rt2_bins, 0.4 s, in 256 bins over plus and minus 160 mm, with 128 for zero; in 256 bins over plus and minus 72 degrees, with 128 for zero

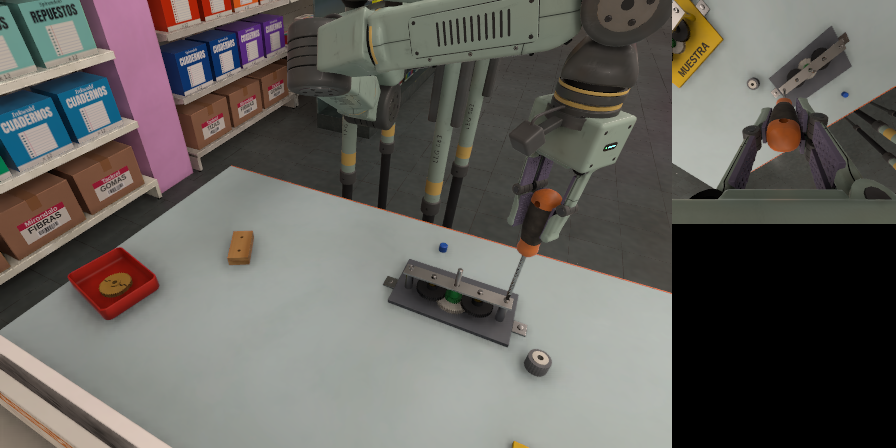R 533 426 212, 1 0 -100, -51 -86 -1, 29. Base. Camera 1002 440 520, -64 -45 -63, -57 82 0

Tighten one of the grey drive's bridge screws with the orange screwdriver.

0 128 127 128 127 128 71 255 128 128 128
